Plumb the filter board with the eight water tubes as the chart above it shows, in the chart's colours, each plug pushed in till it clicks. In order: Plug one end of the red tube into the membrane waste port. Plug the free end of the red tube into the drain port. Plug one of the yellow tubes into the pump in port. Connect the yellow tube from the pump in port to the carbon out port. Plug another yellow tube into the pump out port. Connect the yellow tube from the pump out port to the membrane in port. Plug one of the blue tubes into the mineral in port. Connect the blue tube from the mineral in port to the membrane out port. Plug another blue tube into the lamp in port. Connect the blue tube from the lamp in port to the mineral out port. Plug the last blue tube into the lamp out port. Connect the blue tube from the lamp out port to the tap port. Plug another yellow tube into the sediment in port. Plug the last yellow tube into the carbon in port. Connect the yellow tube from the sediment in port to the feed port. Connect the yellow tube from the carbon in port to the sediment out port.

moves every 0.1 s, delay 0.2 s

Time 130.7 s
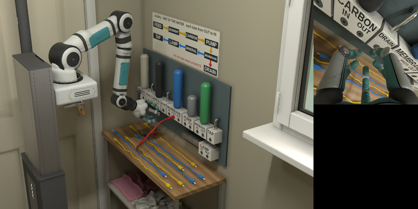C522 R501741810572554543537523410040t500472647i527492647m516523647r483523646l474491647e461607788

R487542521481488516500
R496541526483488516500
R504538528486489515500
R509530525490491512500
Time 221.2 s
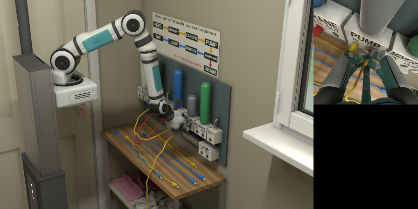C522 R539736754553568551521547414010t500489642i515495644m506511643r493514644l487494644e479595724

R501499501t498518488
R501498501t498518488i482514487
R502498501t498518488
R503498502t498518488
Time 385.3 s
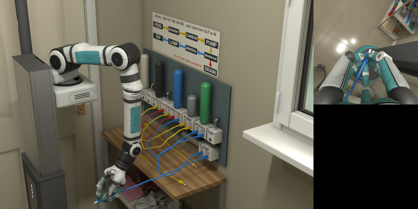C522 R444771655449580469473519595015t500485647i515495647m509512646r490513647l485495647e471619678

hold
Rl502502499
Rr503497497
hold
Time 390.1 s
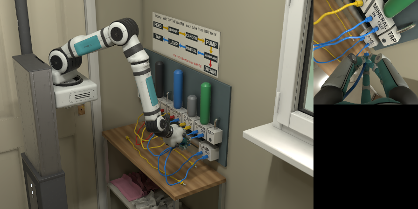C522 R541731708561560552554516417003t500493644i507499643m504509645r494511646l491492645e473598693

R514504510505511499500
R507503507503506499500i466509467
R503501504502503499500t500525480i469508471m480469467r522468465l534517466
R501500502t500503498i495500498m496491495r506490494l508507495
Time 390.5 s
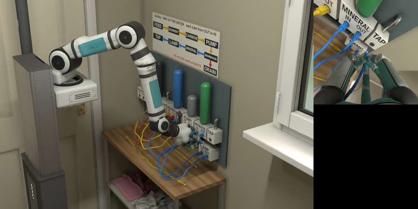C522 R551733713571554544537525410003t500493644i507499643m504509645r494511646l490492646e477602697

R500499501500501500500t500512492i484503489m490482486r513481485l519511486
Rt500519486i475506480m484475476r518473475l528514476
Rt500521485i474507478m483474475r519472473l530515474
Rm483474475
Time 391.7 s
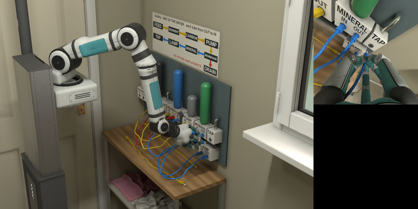C522 R552733714574551544535527410003t500493645i507499643m503508645r493510647l490493646e478604698

R499503498507500488500
R499503499507500489500
R499502500506499490500
R499501500505499492500
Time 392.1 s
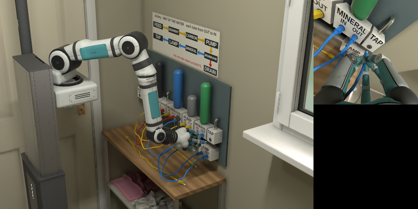C522 R553734714580536547539529412003t500493645i507499643m503508645r493510647l490493646e479613694

R499501500503500494500
hold
R499499500501500498500
hold
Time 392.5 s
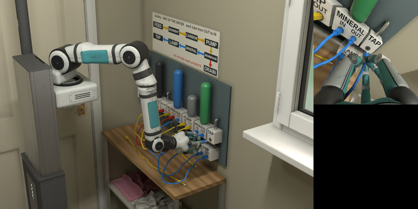C522 R553735714584523550543530415003t500493645i507499643m503508645r493510647l490493646e480622692

hold
hold
R502498503500500499500
R506498506501500498500
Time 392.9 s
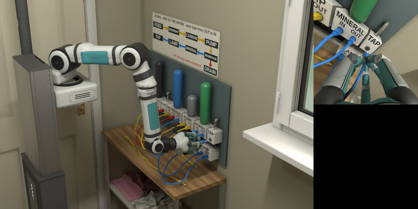C522 R553735714584521550543530415003t500493645i507499643m503508645r493510647l490493646e480623691

R507498506
R505499505
R503499503
R502499502
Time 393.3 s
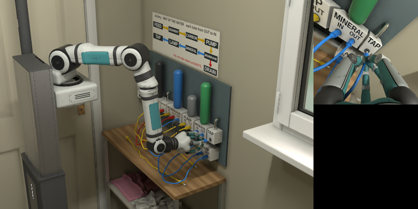C522 R556735716584519550544530415003t500493645i507499643m503508645r493510647l490493646e481624693

R501499501
hold
R500499501i476506480
R501499501
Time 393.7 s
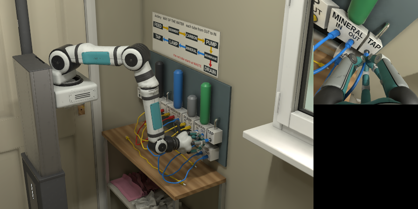C522 R557735716584519550544530415003t500493645i507499643m503508645r493510647l491492646e482624694

R501499501
R501498502t500522483i472508476m483472472r521471470l531516471
R502498502
R503498502t500525480i470508472m481470467r523468465l534517466
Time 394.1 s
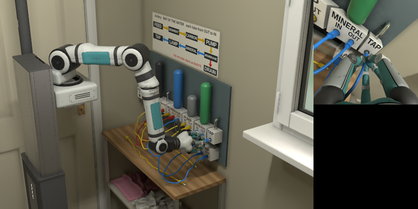C522 R558735717584519551544530415003t500493645i507499643m503508645r493510647l490492646e482625694

R504498503t500527477i467509467m479467462r524466460l537519461
R505498504
hold
Rm480467463
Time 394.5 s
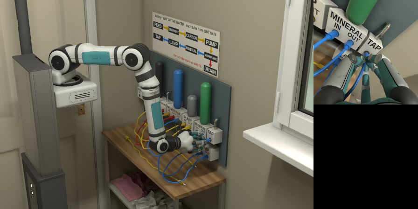C522 R559735717584519550544530415003t500493644i507499643m503508645r493510646l490492646e482624695

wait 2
R504499503
R506499504
R508498506
R510498507
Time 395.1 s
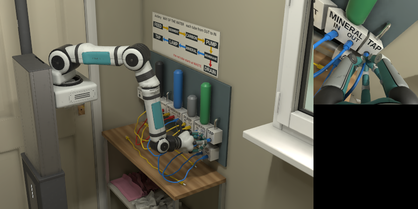C522 R559735718584519550544531415003t500493644i507500643m503509645r493510646l490492646e483625696

R511499508
R510499507
R511499507t500526478
hold
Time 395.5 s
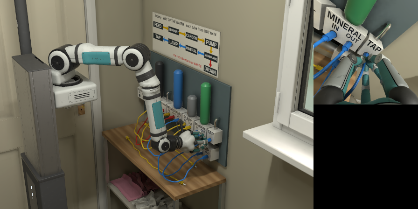C522 R560735718584520550543531415003t500493644i507500643m503509645r493510646l490492646e483625697

hold
hold
R504499503t500523481i470508472m482470468r522469466l534517466
R499498500t500506492i488502489m493485486r512484484l517510484
R496498498t500486501i511495501m508506499r497504497l493501498
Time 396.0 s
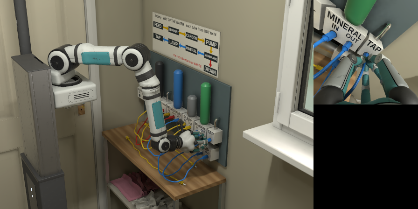C522 R560735718584520550544530415003t500493644i507500643m503509645r493510646l490492646e483625697

R494497498t500480502i520492504m514514502r491512500l484498500
R488494495t500481504r490514502l482498502
R484489491l485499503
R481482488501499501500t500497501r497504501l494500501
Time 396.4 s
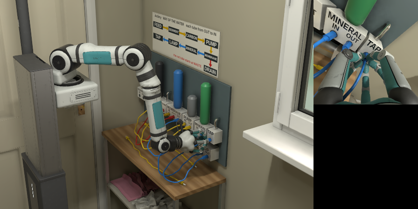C522 R560735718584519551544530415025t500478645i518494644m511516645r488516645l481492645e483624696

R477477488502498503500l500501500
R466478497504495510500
R457482511506491516500
R456488529506486518500
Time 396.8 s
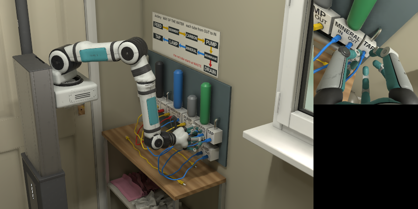C522 R550727713582521552544534417040t500472647i526492646m517522647r483523647l472491647e479617691

R460493543505482518500
R464496550503480517500
R467497552500478516500
R468497553497477515500
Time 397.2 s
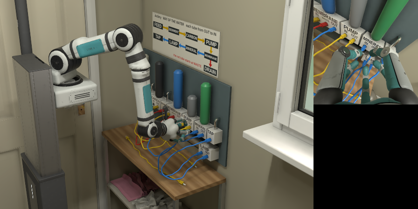C522 R532723727562535570549552430040t500472647i526492646m517522647r483523647l473492646e474603691

R468497553495476514500
R468497554493475513500
R469497554491474511500
R469497555489473508500
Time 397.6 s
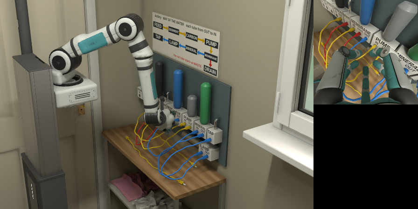C522 R517723752523551583559561447040t500472647i526492646m517522647r483523647l473492646e476593708

R469497555487472506500
R469498555485471504500
R469498555484472502500
R469499555485472499500
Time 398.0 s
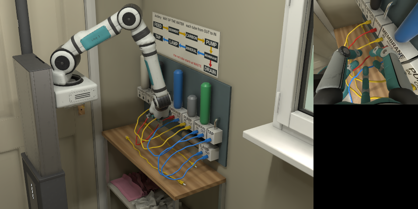C522 R505723773489564576569560460040t500472647i526492646m517522647r483523647l473492646e475588723

R468500555485472496500
R469502555485473494500
R469504555486474492500
R470507554487475490500
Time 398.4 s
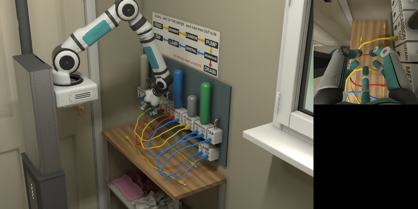C522 R490724799463582544586548481040t500472647i526492646m517522647r483523647l473492646e467583754

R470510553489476488500
R471516552490477487500
R473522551491479487500
R478531547493482487500
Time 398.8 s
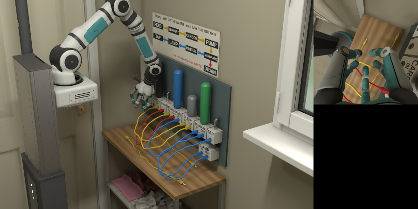C522 R478729822467593515595532507040t500472647i526492646m517522647r483523647l473492646e456585776

R483539541495485487500
R490547533496488487500
R496552527496490487500
R501556520497492489500
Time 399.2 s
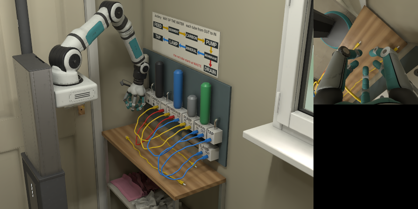C522 R471743839482598500595518526040t500472647i526492646m517522647r483523647l473492646e449595790

R505556514499495491500
R508548508
R508536504501500498500
R507524501501500499500
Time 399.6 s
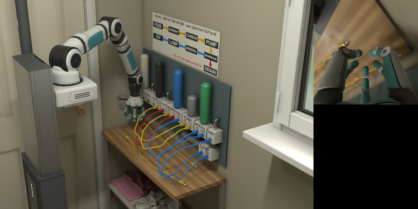C522 R472767848496600495593506535040t500472647i526492646m517522647r483523647l473492646e446616802

R504515500
R503508500
R501504499
hold
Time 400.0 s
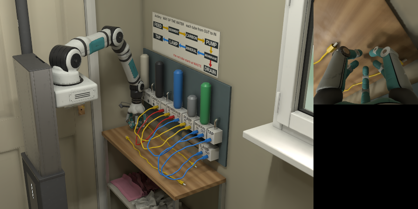C522 R475777849497600495593505535040t500472647i526492646m517522647r483523647l473492646e447628804

hold
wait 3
R501499497
hold
hold
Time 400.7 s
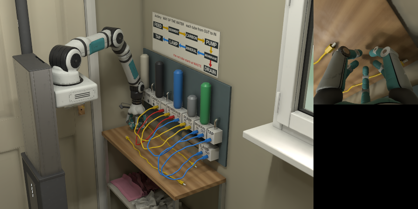C522 R475778849497600495593504535040t500472647i526492646m517522647r483523647l473492646e447630804

hold
Rt500496501i504499501m502503501r498502501l497499501
Rt500475505i523492505m514520505r486519505l477492505
Rt500444500i555482500m534547500r467546500l445482500
Rt500427486i570477488m544561487r456561487l429477488
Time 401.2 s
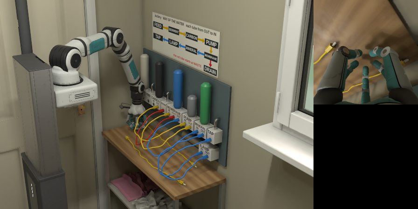C522 R475778849497600495593504535041t500472647i527491646m517523647r483523647l473492646e448629804

Rt500442481i564479477m539554477r461555477l436479477
Rt500464480m524533479
Rt500483488r489515487
hold
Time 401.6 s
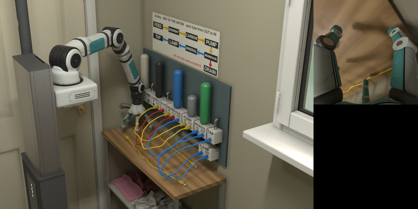C522 R475778849497600495593504535158t500394636i602467637m563586637r437587637l398467637e448629804

Rt500496495
Rt500500498
hold
R500504502
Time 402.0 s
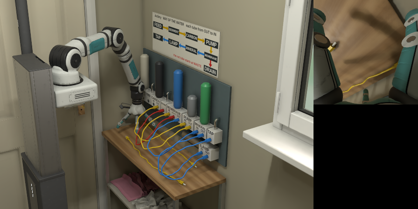C522 R475778849497600495593504535158t500383628i612464629m569595629r431595629l389464629e448629804

R501511507
R500514506
R500513502
R500510499
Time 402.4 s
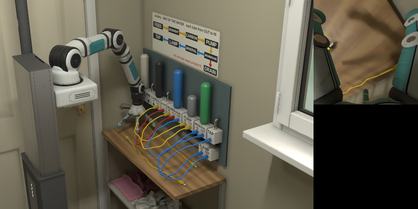C522 R476780850497600495594504535158t500383627i612464629m569595629r431595629l389464629e447633804

R499506499
R494499496498500501500
R488494493496500503500m500502498
R484494491496500503500m500501499
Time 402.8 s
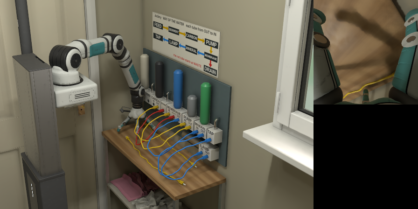C522 R475785851497600495593504535158t500383627i612464629m569595629r431595629l389464629e447638804

R483496490497500502500
R483497490
R483498490
R483499490
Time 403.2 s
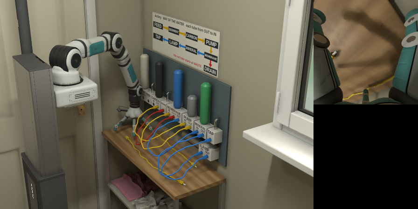C522 R469783848494599490593509535158t500383627i612464629m569596629r431595629l389464629e445636805

R483499490
R484499490
R484498491
R490496494
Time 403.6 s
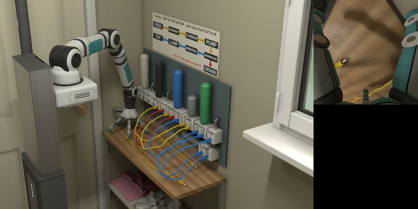C522 R462783844494599490593510535158t500383627i612464629m569596629r431595629l389464629e443632807

R497492498
R501485500
R502478500i502500499
R501482499i502500498
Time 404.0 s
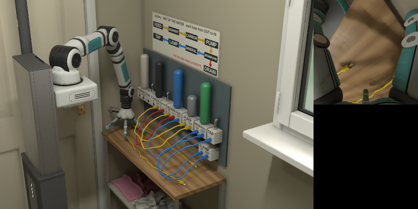C522 R458782842494599490593510535158t500383627i611464629m569596629r431595629l389464629e441628807

hold
Ri502499498
hold
Ri501499499
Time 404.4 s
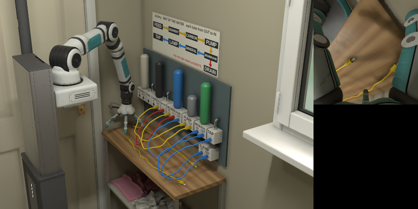C522 R459776843494599490593510535158t500383627i612464629m569596629r431595629l389464629e441623807

Rt500502502i498500501m499498502r501498502l501500501
Rt500510509i491503508m494491508r506492508l509503508
Rt500519515i481506514m488483514r512484514l519506514
Rt500523516i477508515m486480515r514480515l523508515
Rt500517511i481506511m489485511r511484511l518506511
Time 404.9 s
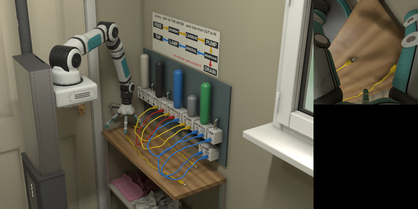C522 R459776843493599490593510535158t500389633i607465633m566591633r434591633l393465633e441623807

Rr507491506
hold
hold
R504498506502501500500t500502500m499498500r501498500l502501500
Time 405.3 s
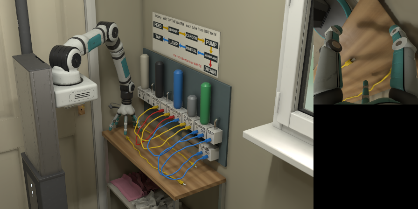C522 R459776843493599490593510535158t500409646i587471646m554574646r446574646l412472646e441623807

R510497514505502501500t500505500i496502500m497496500r503496500l505502500
R516498522509504501500t500508500i492503500m495494500r504494500l508502500
R519499526512506501500t500510500i490503500m494492500r505492500l509503500
R518499526512505501500t500510500i490503500m494492500r506492500l510503500
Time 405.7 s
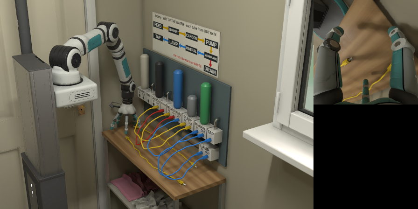C522 R460775846493599493594509534158t500412647i584472647m552571647r448571647l416473647e442624806

R515499523510504500500t500508500i490503500m494491500r506491500l510503500
R511500516t500506500i490503500m494491500r507491500l510503500
R507500510503501500500t500505500i490504500m494491500r507491500l510503500
R504500505t500506500i489504500m493491500r507491500l510503500
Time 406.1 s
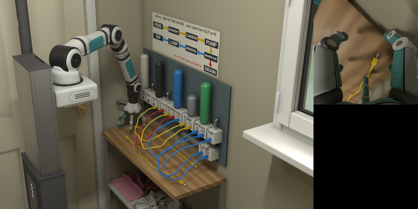C522 R468776857492599509596505528135t500424647i572476647m544561647r455561647l428477647e446627805

R502499502t500506500i489504500m493491500r506491500l510503500
R501498501t500508500i489503500m493491500r506491500l510503500
Rt500508500i489503500m493491500r507491500l510504500
Rt500509500i489503500m493491500r507491500l511504500
